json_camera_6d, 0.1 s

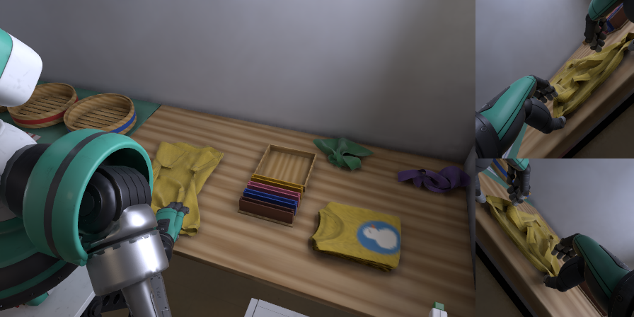R -176 187 1033, 20 26 94, -9 -95 29, 46, tips 15 16 125, 21 77 125, 4 77 125, -13 78 121, -27 79 109. L -350 154 1074, 22 27 94, -49 86 -13, 45, tips 15 -17 124, 21 -77 126, 4 -77 125, -12 -78 122, -28 -79 110. Base. Camera 1680, -3 -76 -65
{"right": {"position": [-0.176, 0.187, 1.033], "rotation": [-0.974, 0.147, 0.171, -0.094, -0.954, 0.285], "gripper": 0.046, "thumb": [0.015, 0.016, 0.125], "index": [0.021, 0.077, 0.125], "middle": [0.004, 0.077, 0.125], "ring": [-0.013, 0.078, 0.121], "little": [-0.027, 0.079, 0.109]}, "left": {"position": [-0.350, 0.154, 1.074], "rotation": [0.842, 0.434, -0.322, -0.494, 0.859, -0.134], "gripper": 0.045, "thumb": [0.015, -0.017, 0.124], "index": [0.021, -0.077, 0.126], "middle": [0.004, -0.077, 0.125], "ring": [-0.012, -0.078, 0.122], "little": [-0.028, -0.079, 0.110]}, "base": [0.000, 0.000, 0.000]}

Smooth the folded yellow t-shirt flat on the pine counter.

{"right": {"position": [-0.177, 0.185, 1.031], "rotation": [-0.974, 0.147, 0.171, -0.094, -0.954, 0.285], "gripper": 0.046, "thumb": [0.015, 0.016, 0.125], "index": [0.021, 0.077, 0.125], "middle": [0.004, 0.077, 0.125], "ring": [-0.013, 0.078, 0.121], "little": [-0.027, 0.079, 0.109]}, "left": {"position": [-0.350, 0.152, 1.073], "rotation": [0.842, 0.433, -0.322, -0.493, 0.859, -0.134], "gripper": 0.045, "thumb": [0.015, -0.016, 0.124], "index": [0.021, -0.077, 0.126], "middle": [0.004, -0.078, 0.125], "ring": [-0.012, -0.078, 0.122], "little": [-0.028, -0.080, 0.110]}, "base": [0.000, 0.000, 0.000]}
